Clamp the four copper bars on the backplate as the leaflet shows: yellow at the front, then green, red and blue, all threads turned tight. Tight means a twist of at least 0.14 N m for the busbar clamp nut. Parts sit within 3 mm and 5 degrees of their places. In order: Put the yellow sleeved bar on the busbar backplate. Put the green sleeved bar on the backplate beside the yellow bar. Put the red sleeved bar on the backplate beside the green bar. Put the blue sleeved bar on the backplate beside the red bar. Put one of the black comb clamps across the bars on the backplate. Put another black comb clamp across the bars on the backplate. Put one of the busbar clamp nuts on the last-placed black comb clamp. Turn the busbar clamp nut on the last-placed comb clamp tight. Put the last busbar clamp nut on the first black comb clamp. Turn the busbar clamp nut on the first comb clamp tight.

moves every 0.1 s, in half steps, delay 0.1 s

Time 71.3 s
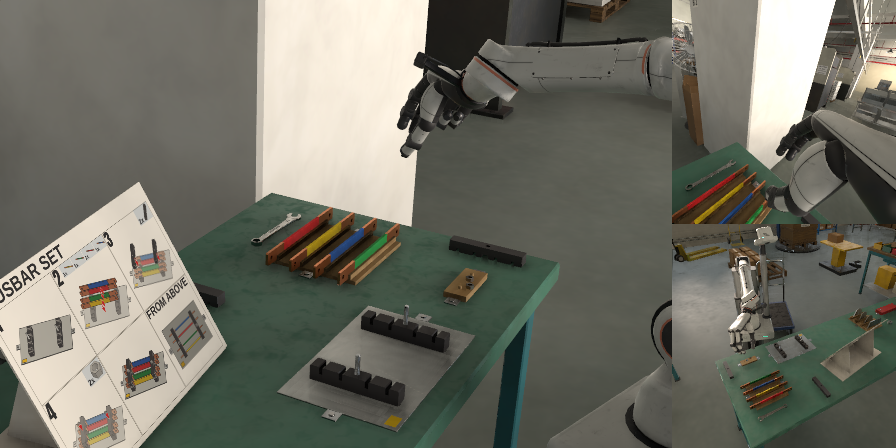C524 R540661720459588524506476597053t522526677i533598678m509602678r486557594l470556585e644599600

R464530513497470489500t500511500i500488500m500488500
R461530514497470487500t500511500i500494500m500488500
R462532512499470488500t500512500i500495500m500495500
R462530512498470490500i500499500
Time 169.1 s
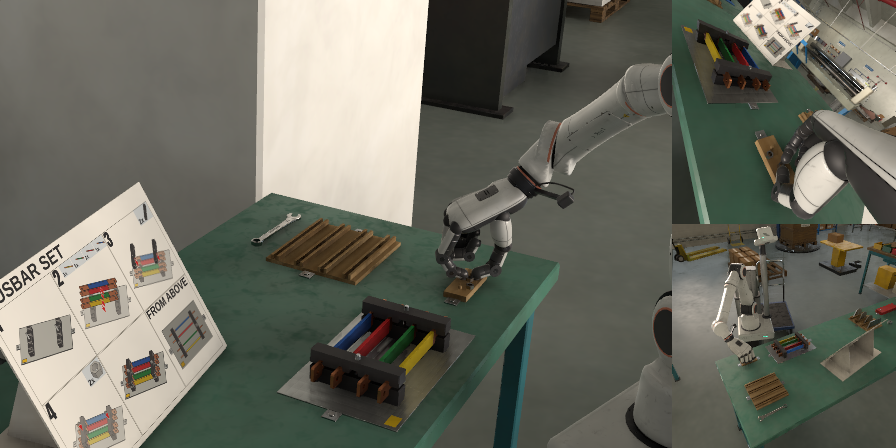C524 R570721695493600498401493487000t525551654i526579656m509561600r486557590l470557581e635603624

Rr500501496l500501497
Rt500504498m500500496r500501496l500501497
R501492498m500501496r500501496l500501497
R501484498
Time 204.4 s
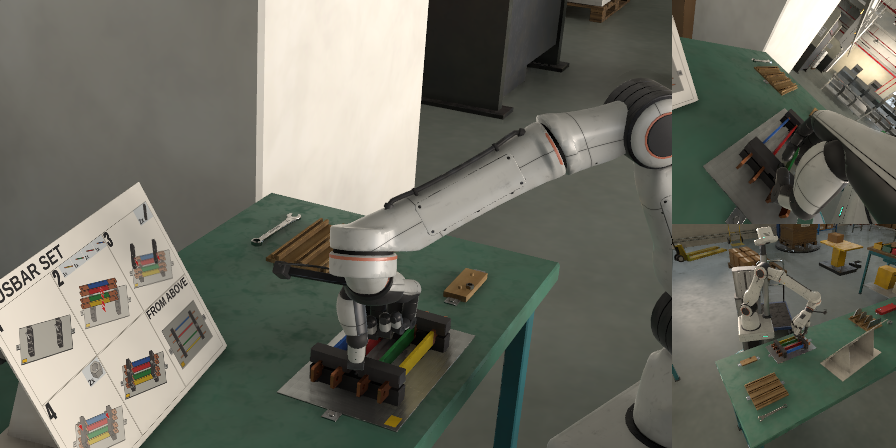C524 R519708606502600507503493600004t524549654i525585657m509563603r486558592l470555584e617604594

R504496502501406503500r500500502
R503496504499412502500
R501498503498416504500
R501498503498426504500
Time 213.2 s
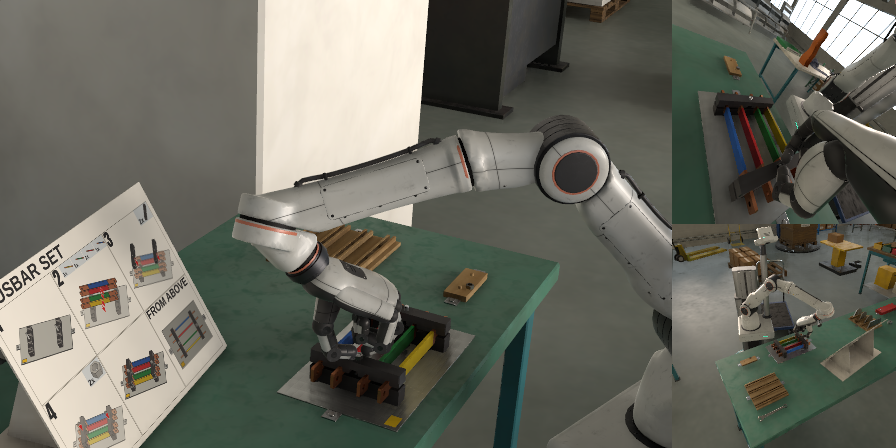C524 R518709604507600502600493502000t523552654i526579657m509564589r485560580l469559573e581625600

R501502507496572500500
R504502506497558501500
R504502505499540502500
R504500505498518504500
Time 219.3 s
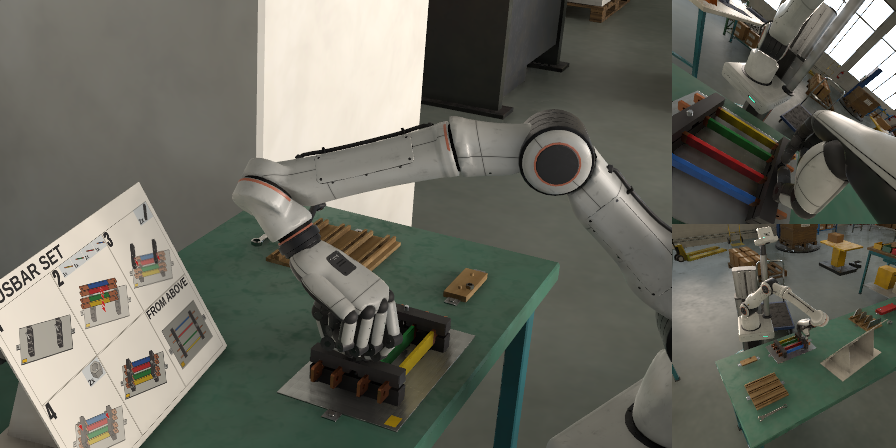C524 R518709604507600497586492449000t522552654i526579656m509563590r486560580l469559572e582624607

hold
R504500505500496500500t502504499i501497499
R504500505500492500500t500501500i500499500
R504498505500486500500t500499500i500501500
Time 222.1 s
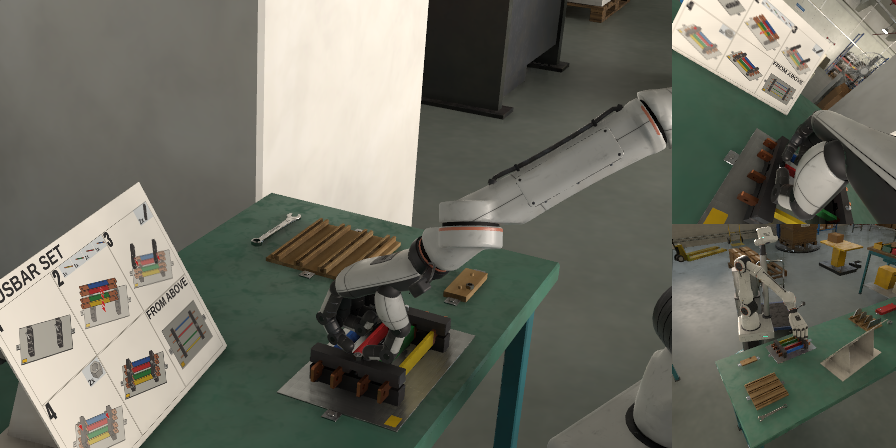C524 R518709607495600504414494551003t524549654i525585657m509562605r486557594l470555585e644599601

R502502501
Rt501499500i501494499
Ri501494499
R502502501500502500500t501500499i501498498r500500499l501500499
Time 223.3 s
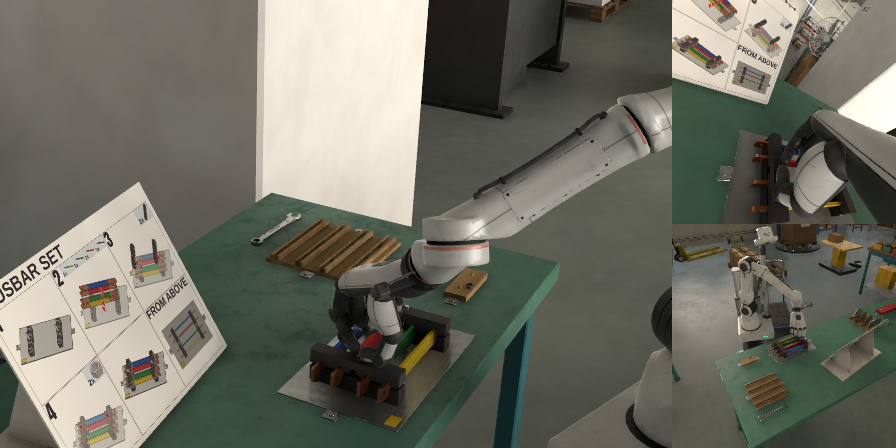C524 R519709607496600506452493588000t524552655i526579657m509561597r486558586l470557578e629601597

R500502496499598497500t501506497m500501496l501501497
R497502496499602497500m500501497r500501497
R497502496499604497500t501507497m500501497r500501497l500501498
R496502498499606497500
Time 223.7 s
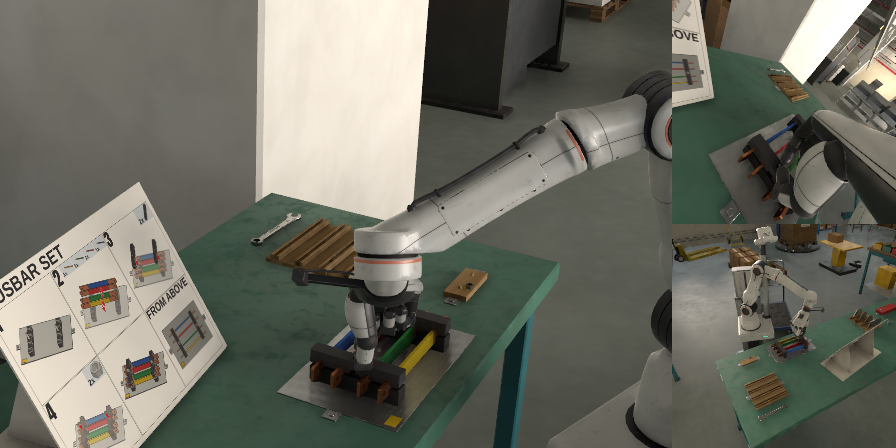C524 R520709606500600507517493598000t524551655i526578657m509563592r486558583l470558575e611606592

R496502500499610497500m500501498r499502498l500501498
R495502502498614499500
R494504504498614499500
R495504504498616499500
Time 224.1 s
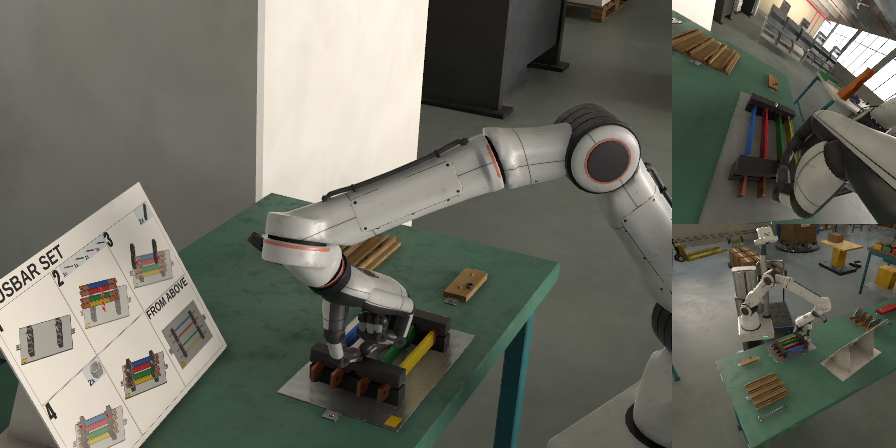C524 R519709604505600505584493554000t523552655i526579657m510564590r486560580l469559572e589618593

R496504507497608501500
R501502507497590501500
R501502507497572501500
R504502506497558501500
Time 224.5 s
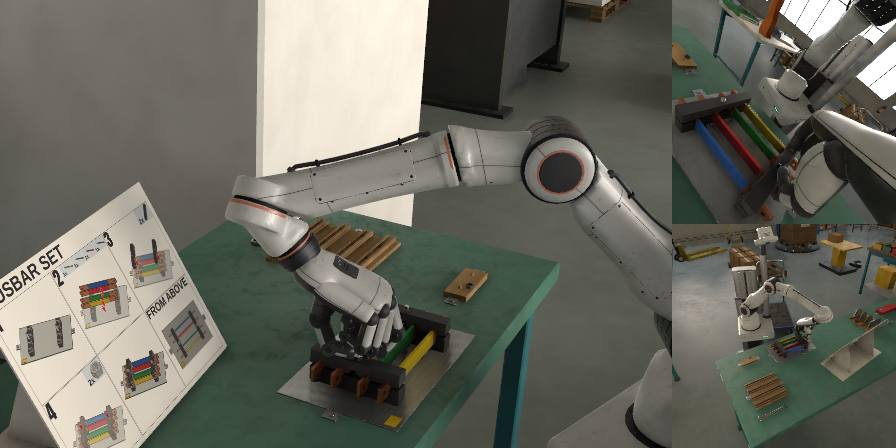C524 R518709604507600500597493477000t522552655i526579657m510564589r486560580l469559572e581625603

R504502506496540503500
R504502505496520503500
hold
hold
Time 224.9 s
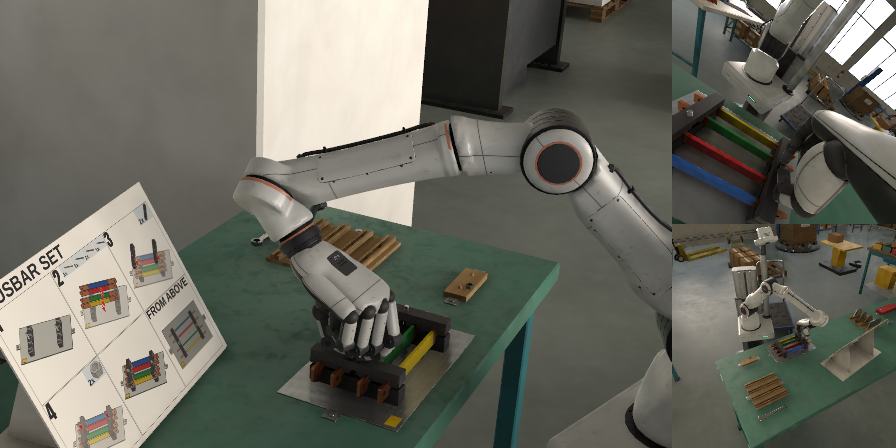C524 R518709604507600497586493449000t522551655i526579657m510564589r486560580l469559572e583624607

R504502505500496500500t503505498i501495498r500501499
R504500505500492500500t501502499i500498499
R504500505500486500500t500499500i500501500r500499500
R504498505500478500500r500499500
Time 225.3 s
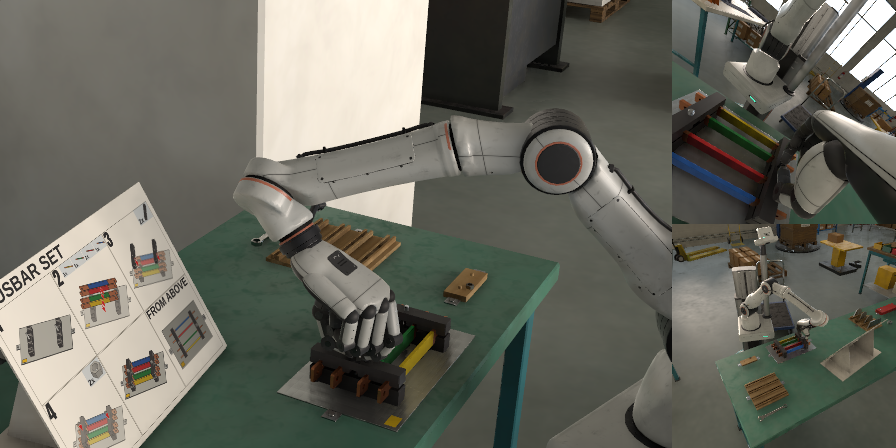C524 R518709604507600497588493452000t522551655i526579657m510564589r486561579l469559572e582624607

R504496502500462500500t500498500i500502500
R503496499500442500500t500497500i500503500
R501496498502418501500t501497500i499505500m500498506r500499506l501498505
R504498497502398501500t501499500i499504499m500497510r500499505l500498505
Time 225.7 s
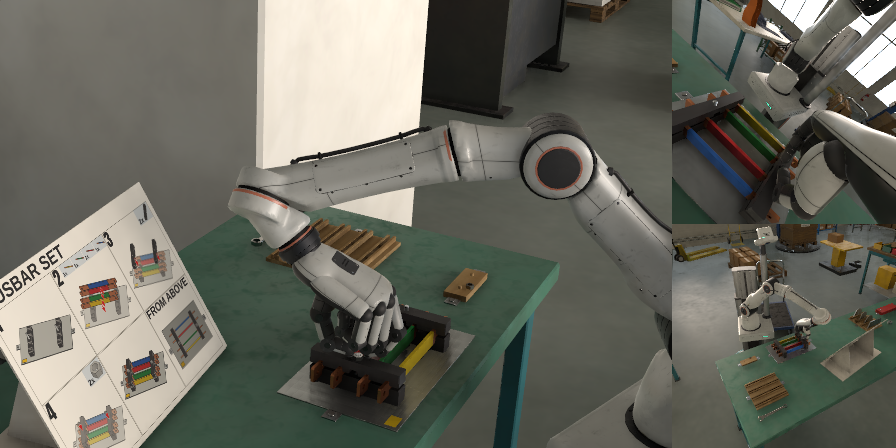C524 R518709605507600499599493487003t522549655i526582657m510564589r486560580l469559572e582624601

R506496496503390499500t502500500m499498511r500498510l501498508
R507496499503386499500t501501500m499500508
R506496501503384499500m499502505r500499507l500500504
R505496503504384500500i500499500m500500503r500500503l500500502
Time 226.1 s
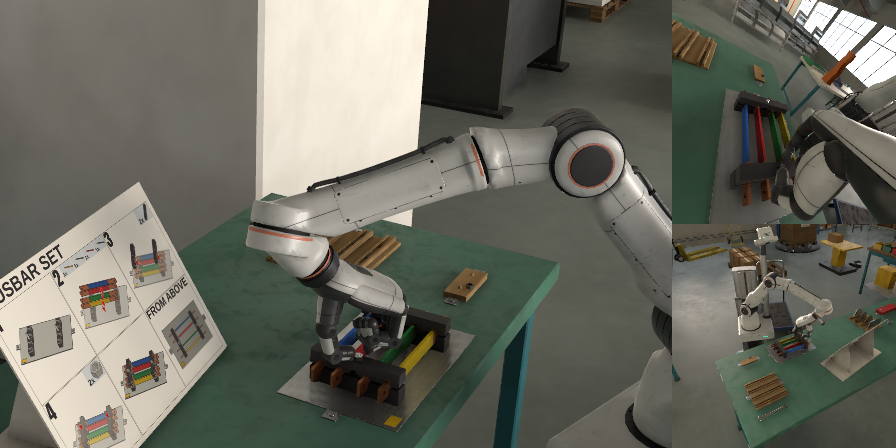C524 R519709605506600502582494556004t524548655i525585657m509561601r486558590l470556580e590618593

R506496501504388502500m500500503r500500503l500500502
R506496501502394501500l501500502
R504496502502398501500l501500502
R503496504501402503500m500501501l501499501
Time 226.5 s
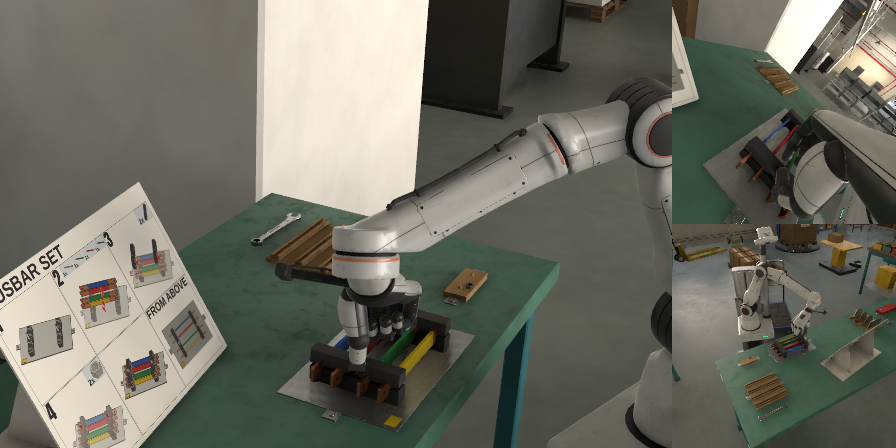C524 R520709606502600506511494599003t524549655i525585657m509561604r486557594l469556583e611606592

R503496504501404503500l500499501
R503496504499410502500
R501496503498418504500
R500498504498428504500
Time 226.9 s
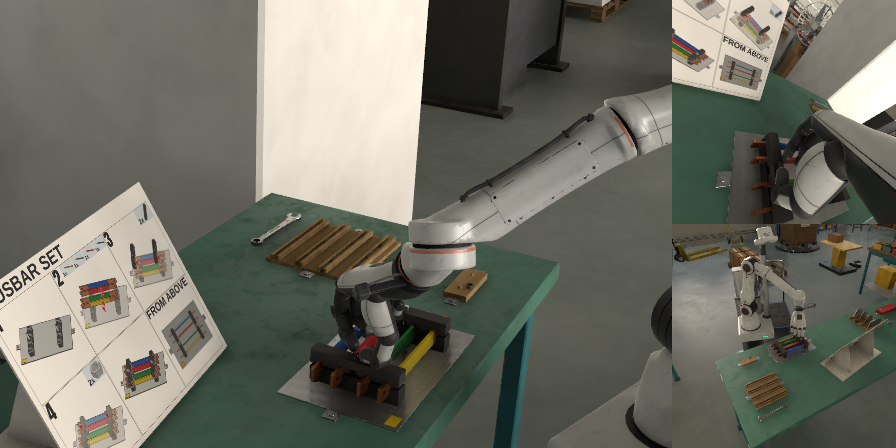C524 R519709607498600506436495577003t524549655i525585657m509562605r486557594l470555584e638600600

R500498504498444504500
R501498503500470504500
hold
hold
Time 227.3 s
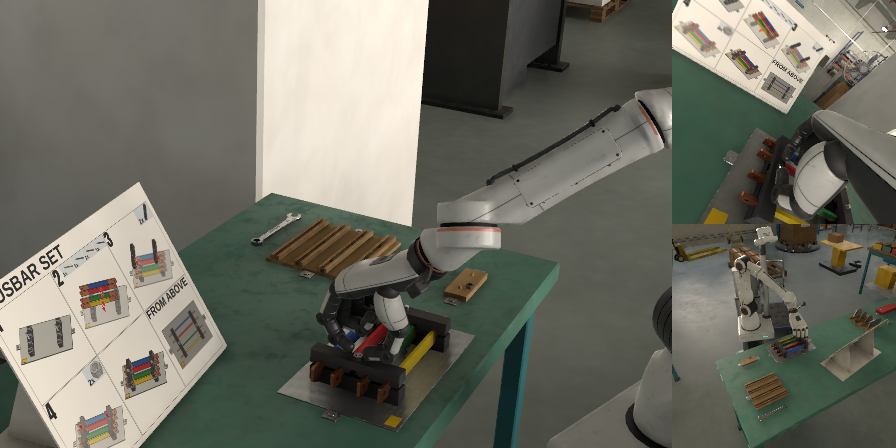C524 R519710607496600504414494552003t524549655i525585657m509562605r486557594l470555585e643599601

R502498501499500502500
hold
hold
R498500499498500499500t500503500i500496500
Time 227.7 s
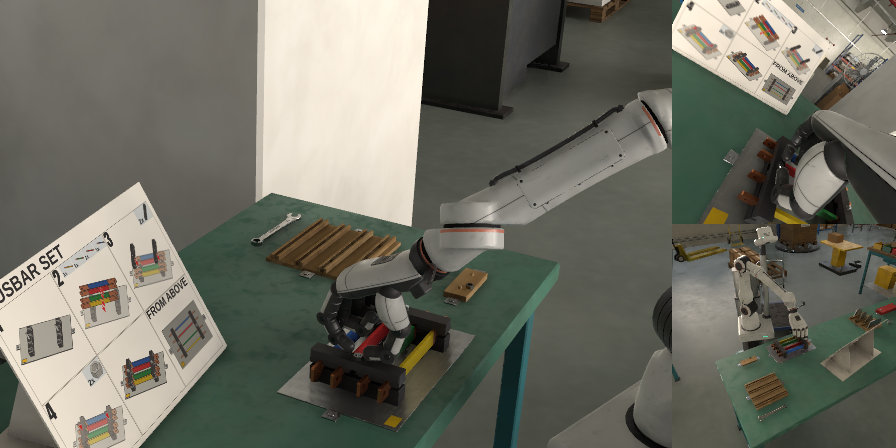C524 R519710607495600504414493551003t524549655i525585657m509562605r486557594l470555585e644599601

R498504499t501505500i501495500
R500504500498500499500i501495500
Rt501499500i501494500
R499500502t500498500i500495500
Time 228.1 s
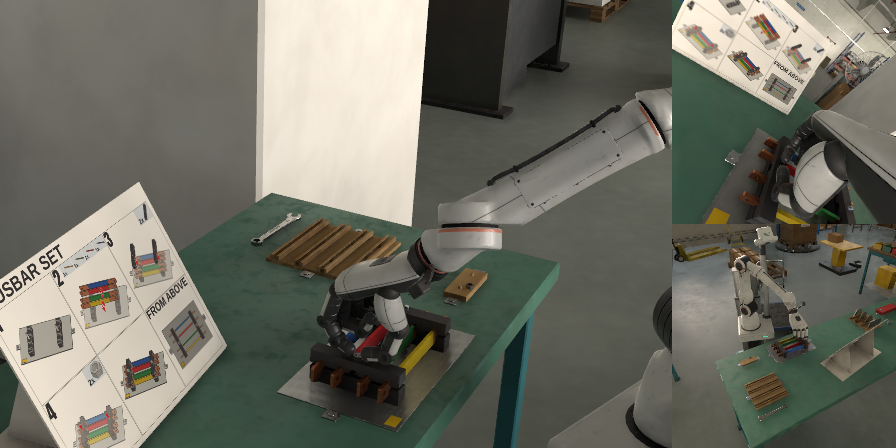C524 R518710607496600503414495551000t524552655i526581657m509562605r486557594l470555585e643599601

Rt500500499i500499499r500500499
Rt500504498i500498497m500500497r500500497l501501498
Rm500499495r500500496l501501496
R502502501t501505499i500497499m500500495r500500496
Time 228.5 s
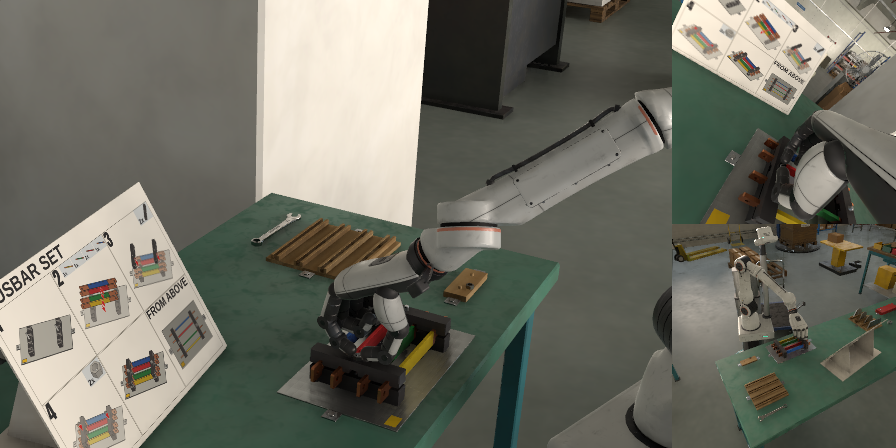C524 R518710607496600503414495551000t524550654i526579656m509562605r486557593l470555584e643599601

R502506501m500500495r500500496l500500496
R502510501m500500496r500500496l500501497
R502514501t501504499m500501496r500501497l500501497
hold
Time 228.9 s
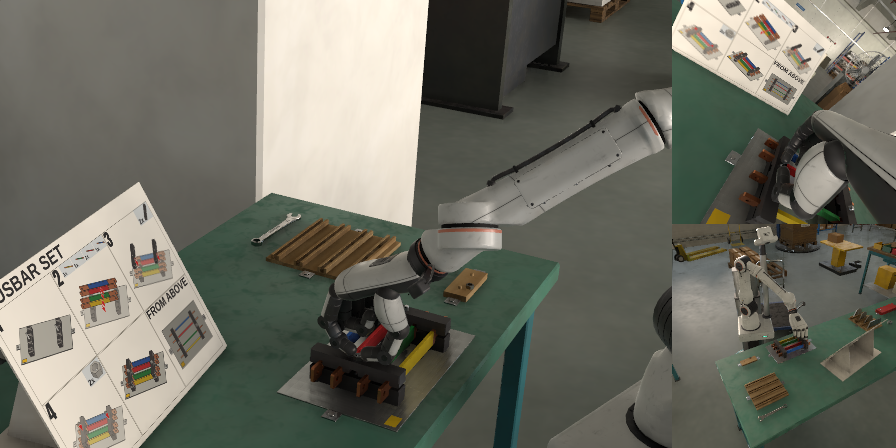C524 R518710606495600503414494551000t524551654i526579656m509562597r486557587l470557578e643599601

Rr499502498
R501512503
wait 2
R502510501500502500500m500499502r500499502l501499501
R502510501500504500500m500499503l501499502
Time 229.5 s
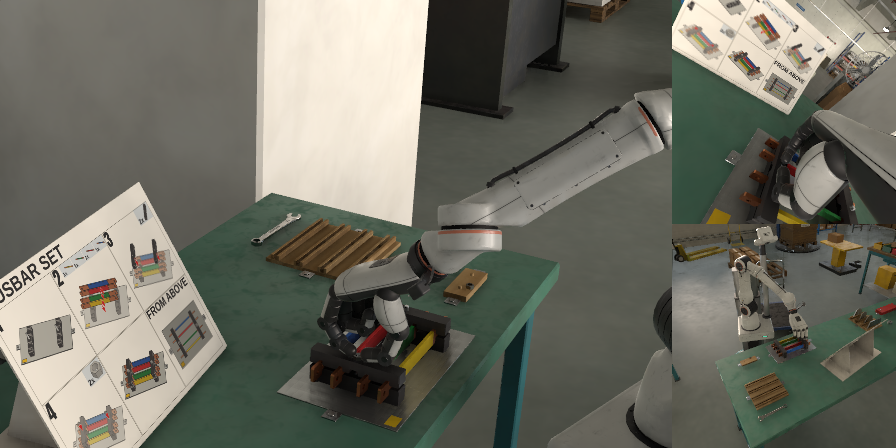C524 R518711606495600503414494551000t524551653i526579656m509563596r486559585l469557577e643599601

R502510501501508498500m500499503r500499503
R502510501501510498500m500500502l500500502
R502510501501514498500
R502510501499522497500
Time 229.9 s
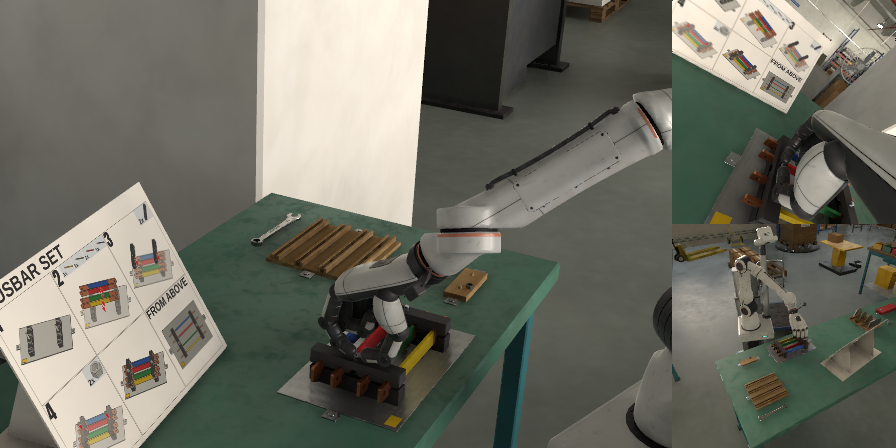C524 R518711606495600503418494557000t523551653i526579656m509561599r486558588l469556580e641599601

R504510502499532497500
R504510502501542498500
R503510499501554498500
R503510499501562498500
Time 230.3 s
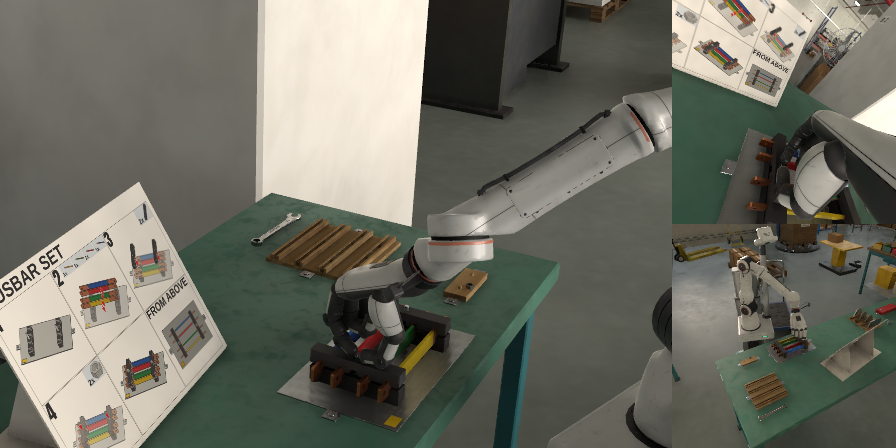C524 R518711606496600504436494577000t524551654i526579656m509562599r486558588l469556580e634600599

R503510499501564498500
R503510499501564498500
R503510499500564496500
R503510499500562496500
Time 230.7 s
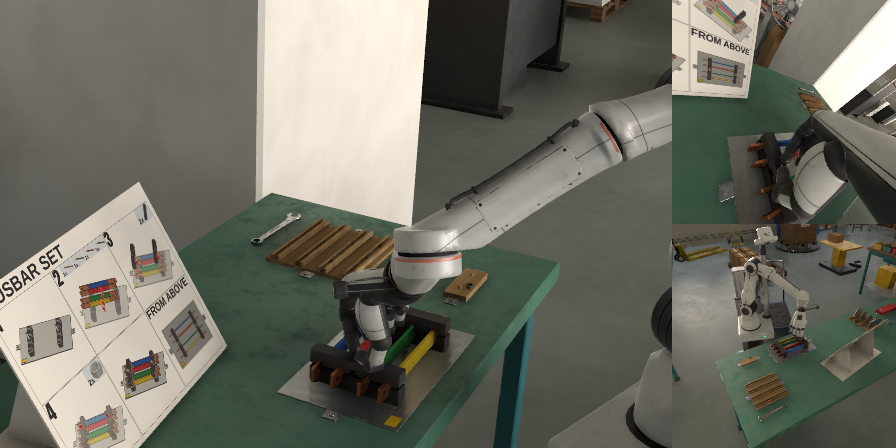C524 R519710606497600506474494596000t524551654i526579656m509562599r486558588l469556580e623602596

R503510499500562496500
R501510498499564497500
R501510498499566497500
R501510498499564497500
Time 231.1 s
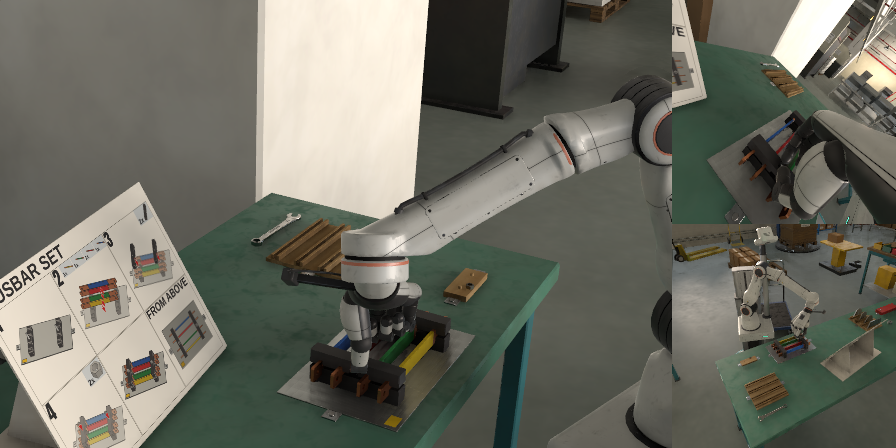C524 R519710605501600506528494596000t524551654i526579656m509562599r486558588l469556580e605609591

R500510500499564497500
R501510498499564497500
R500510500497564496500t502505499l501500500
R500510500496564498500i501495498
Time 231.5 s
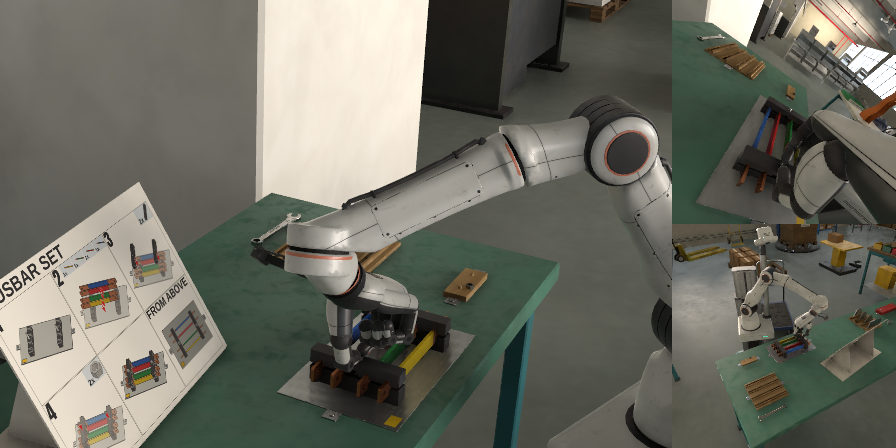C524 R519710605504600506565493576000t523551654i526580656m509562599r486558588l469556580e595614591

R500510500498564499500t503506499r500500499l501500499
R500510500499564497500
R500510500498564499500t503507498i501493498m500500499
R500510500498564499500
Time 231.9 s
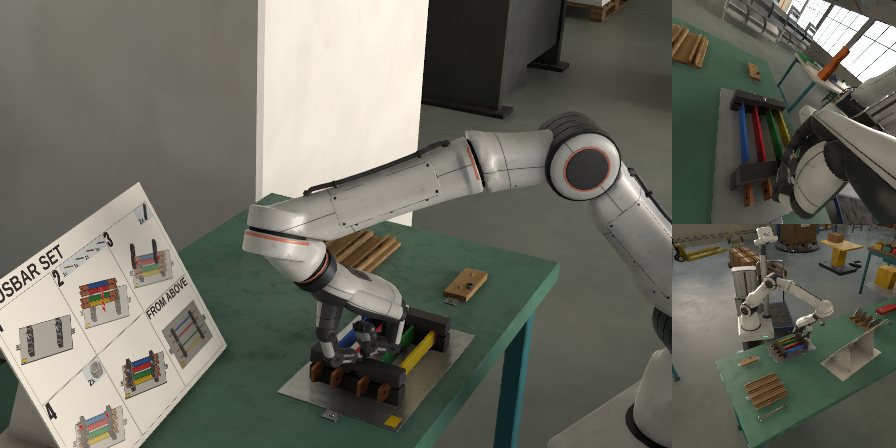C524 R519710604507600503595493530000t523552654i526580656m509562599r486558588l470556579e583623596

R500510500496564498500t503508498i501492497m500500498r500501499l500501499
R499510502496564498500
R499510502498564499500t503509497i502490496r500501498
R501510503498562499500
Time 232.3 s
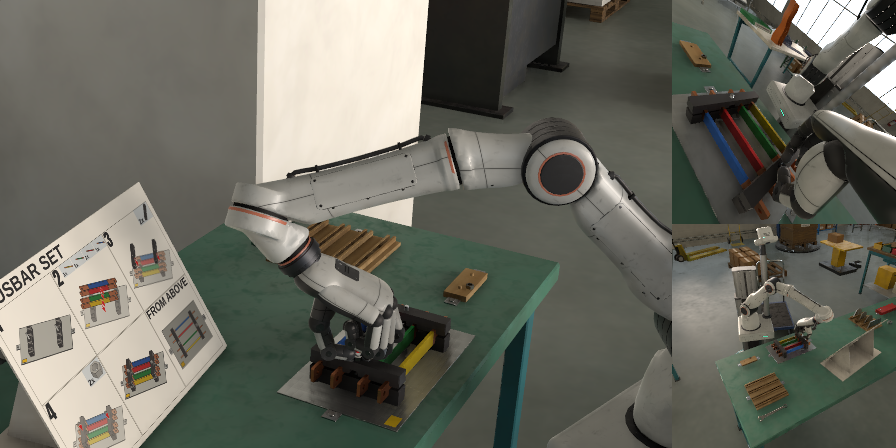C524 R518710603508600499598492483000t523551654i526580656m509562597r486559587l469557579e580626603

R502510505497554501500t503510496i502490495m500501499l501500499
R502510505497540501500
R502510505497522501500t504511496i501489495m500500498r500500499l501500499
hold
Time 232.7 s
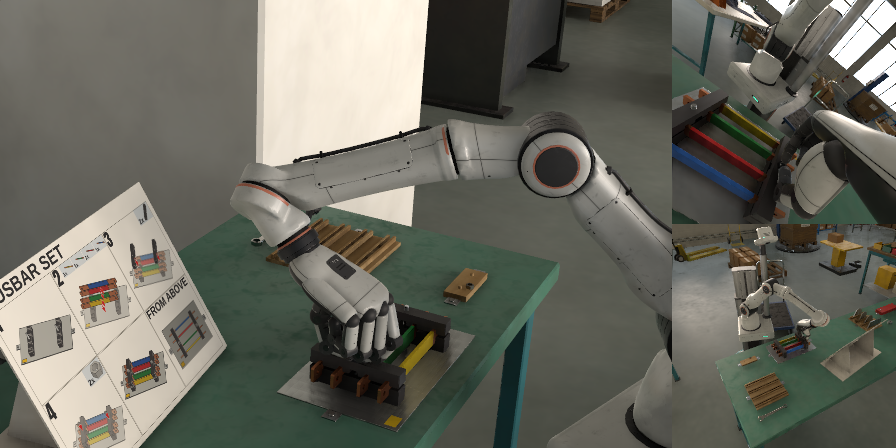C524 R517710603507600497587492451000t521552653i527579656m509563596r486559586l470557578e581625607

Rt505512496r500500498l500500499
Rt505513495i502488495m500500499
R504510505t504510496i502491496
Rt502503499i501497499r500500501
Rt500499500i500501500m500500501l500500501
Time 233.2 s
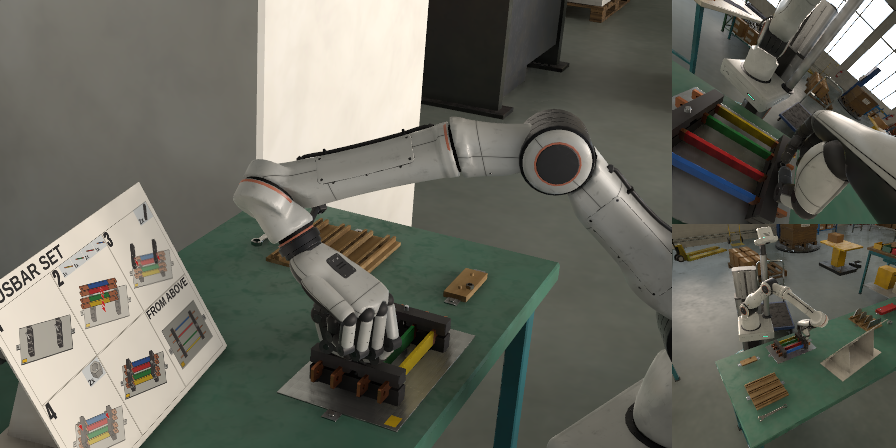C524 R517710603506600496585493449000t521552653i527579656m509562594r486559584l469557577e582624607

Rt500498500
Rt500498500i499502500
Rt500497501i499503501l501500500
Rt502493502i499508501m500500501r500500501l501500501
Rt503491503i498510502m500499504r500500503l501499503
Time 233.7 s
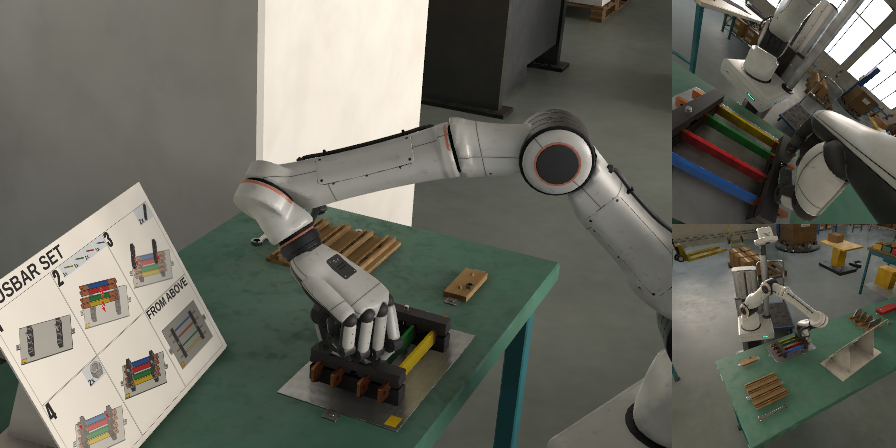C524 R518711603507600496585492449000t520551652i526580654m510562595r486559585l469557577e582624607

R503506504t504490504i498510503m500498505r499501504l501498505
Rt505490504i499508503m499498505r499501504
Rt505491504i499506503m499500503r500500503
Rt504491504m500500503r500500502l500500502
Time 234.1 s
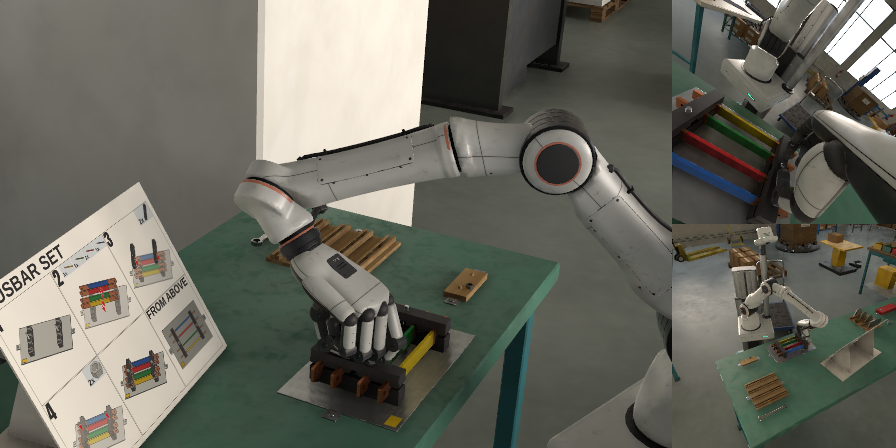C524 R518710603506600496585492449007t523546652i525589655m509560601r486559589l470556582e582624607

R503506504m500501503r500499502l500500502
R503492504t500497503i499501501m500501503r500498503
R504474505498496499500t499503501i500498499r500498502
R511450514498482499500t499510497i502492496m500501497r500500498l501501497
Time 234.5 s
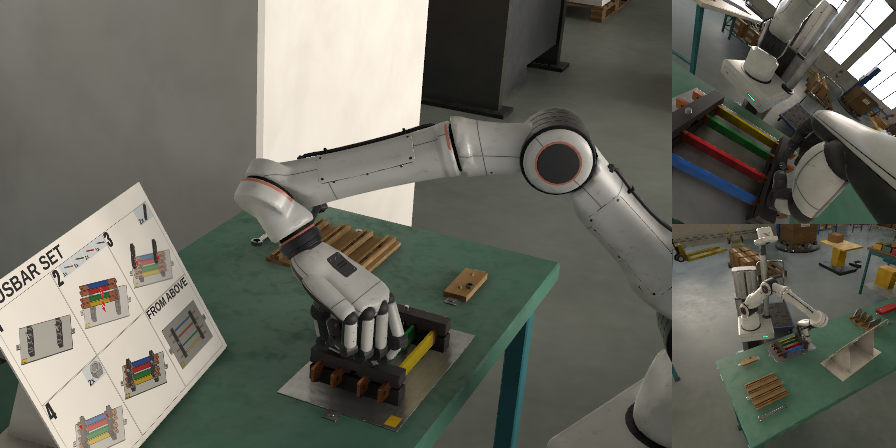C524 R518710603506600496586493449015t526540655i524592657m509561604r486558592l469555584e582624607

R521436529500468500500t500515495i502488495m500500495r500500496
R540452554502458501500t499500500i500499501m500501502r500500501l500500501
R556474580503452499500t499498501i499501501m500500503r500500502l500499502
R566490594502448496500t499493503i499505503r500500503l500500502
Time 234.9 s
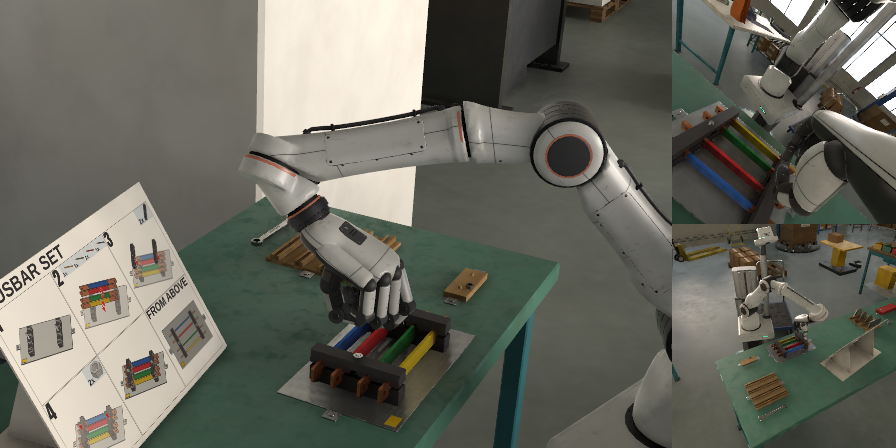C524 R523698613506600497596494473002t525550653i526585655m509561603r486557592l470556583e589618607

R571496599502446496500m500500501l501500501
R571500599504446497500
R571500599504448497500t500499500
R573498600504446497500
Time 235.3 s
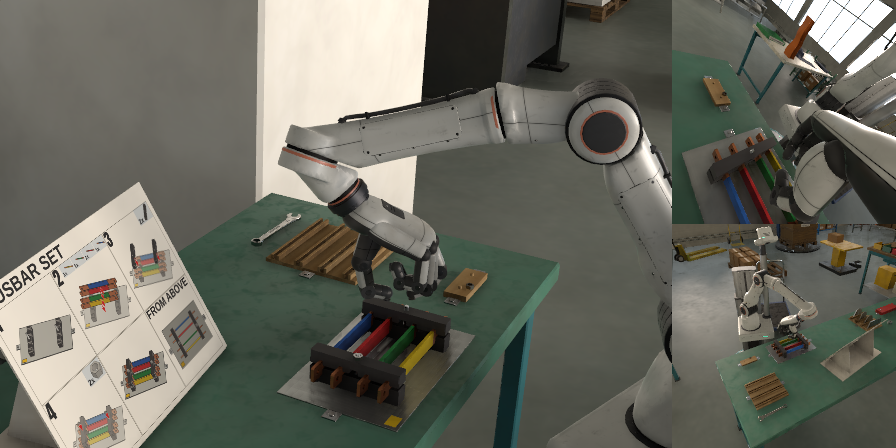C524 R538698635506600499599494514008t524545655i525588657m509561605r486557594l470555585e603610608

R570496601504446497500
R570496601504446497500
R571498599503446499500
R573498600504446500500
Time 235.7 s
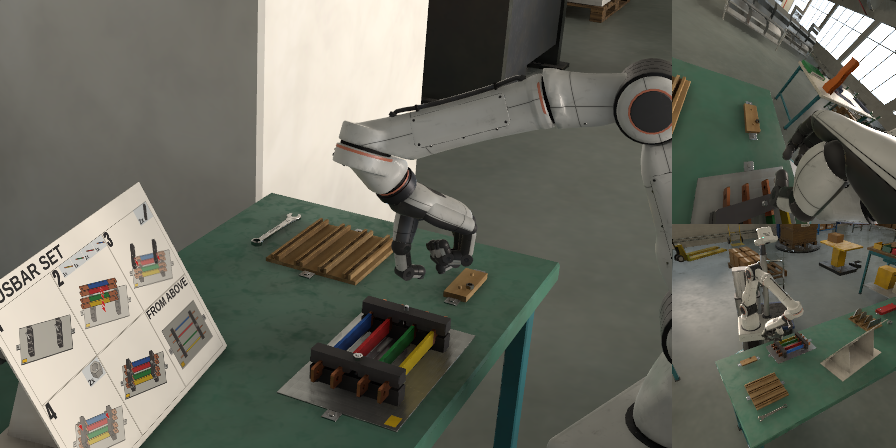C524 R553698657506600501585495552009t524545655i525588657m509562605r486557594l470555585e620603608

R571498599504448500500
R566500594504450500500
R560508585504454500500
R546524564504468500500
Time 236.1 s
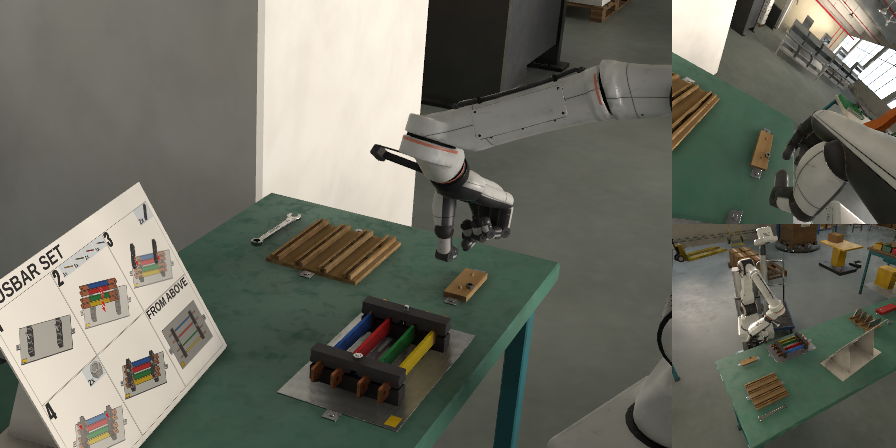C524 R565698676505600502562496578009t524545655i525588657m509562605r486557594l470555585e634600605

R532542543504480500500
R518554523
R509556509
R504548502504500500500
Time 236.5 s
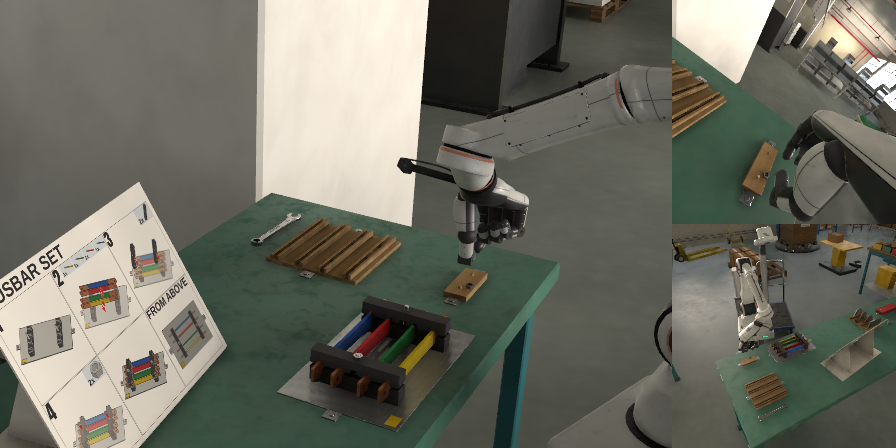C524 R572707687504600503547496588009t524545655i525588657m509562605r486557594l470555585e638600604

R502536501
R503518499
hold
hold
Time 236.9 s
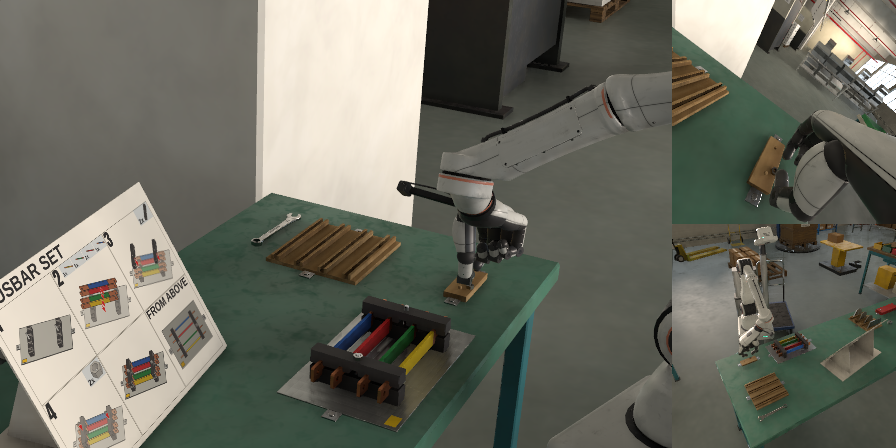C524 R573715687504600504547494588009t524545655i525588657m509562605r486557594l470555585e635600606

hold
hold
R500510500502502501500
R500520500
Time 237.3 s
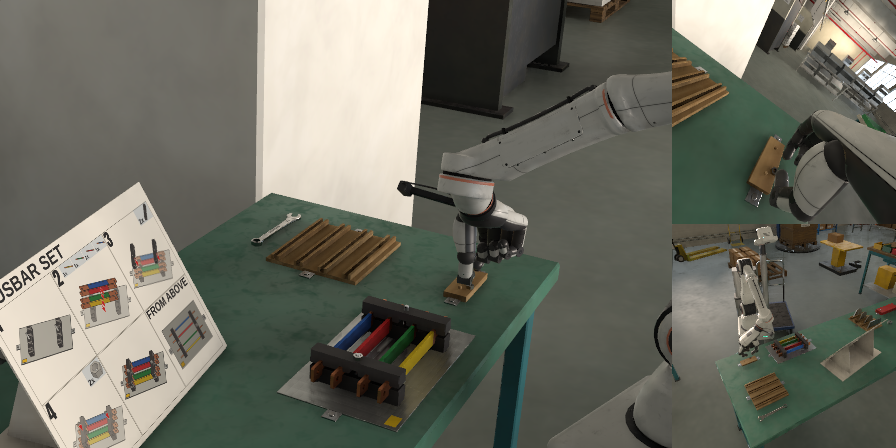C524 R573715687504600505548494588009t524545655i525588657m509562605r486557594l470555585e635600606

R501522498500502500500
R503518499
R503514499
R502512501
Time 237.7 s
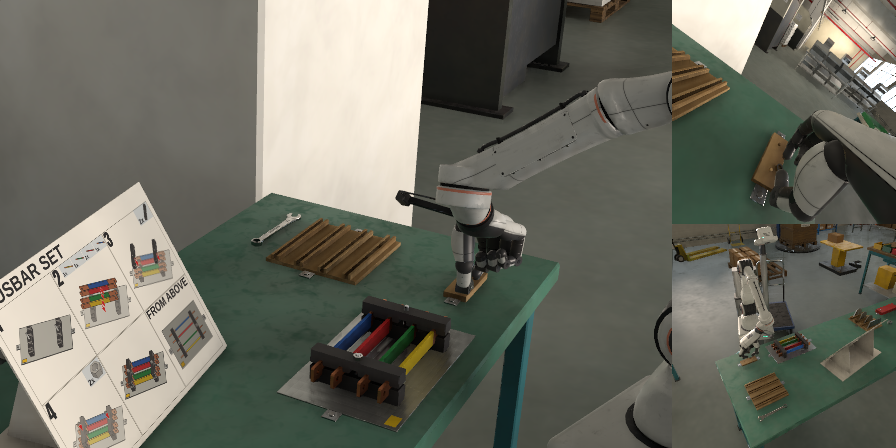C524 R573719687504600505549493587009t524545655i525588657m509562605r486557594l470555585e632600608

R500506500
hold
hold
hold
Rt500506500i500495500
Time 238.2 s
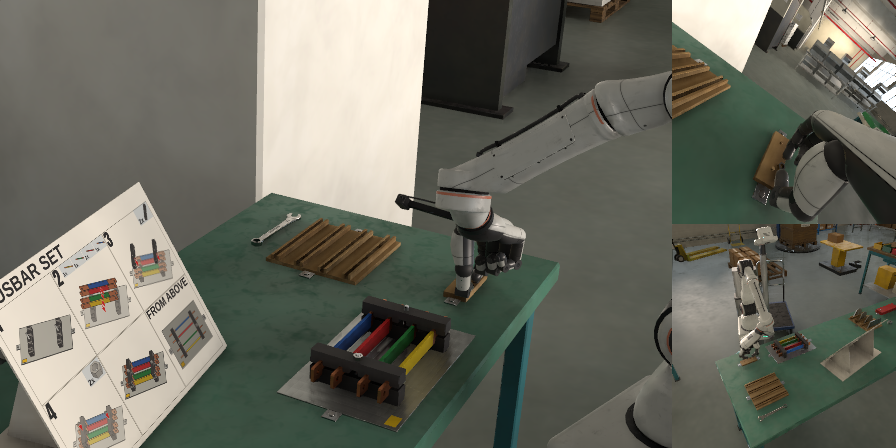C524 R573721687504600505549493587009t524545655i525588657m509562605r486557594l470555585e632600608

hold
Ri501495500
Rt500503500i501495500
Ri501495500
